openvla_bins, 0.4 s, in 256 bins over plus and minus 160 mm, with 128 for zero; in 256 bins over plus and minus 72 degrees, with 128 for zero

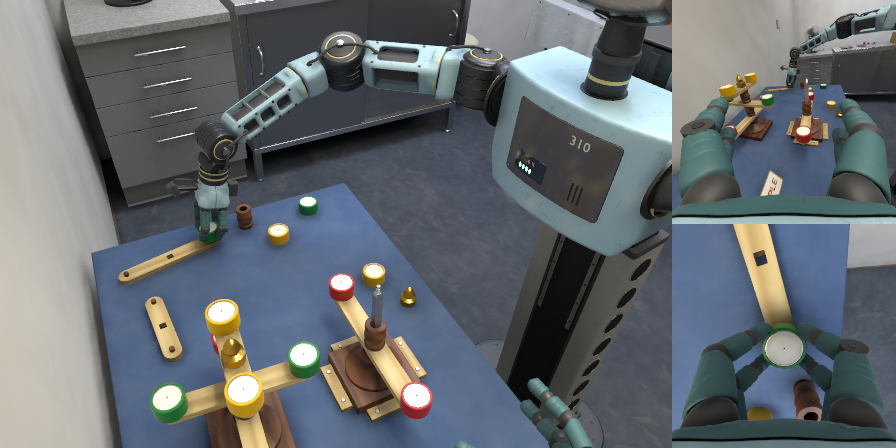R -279 12 1177, -20 79 58, -36 -61 71, 24, tips 19 -20 129, 19 21 130, -19 21 130, -19 -20 130. L 180 224 581, -64 -43 63, 76 -31 57, 112, tips 19 66 131, 19 -66 131, -19 -66 131, -19 66 131. Base. Camera 808, -1 -76 -65

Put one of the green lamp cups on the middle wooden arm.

128 134 133 128 128 128 21 128 128 128 128 129 129 128 128 128 128 128 128 128 128 128 128 128 128 255 128 128 128 128 128 128 128 128 128 128 128 128 128 128 128
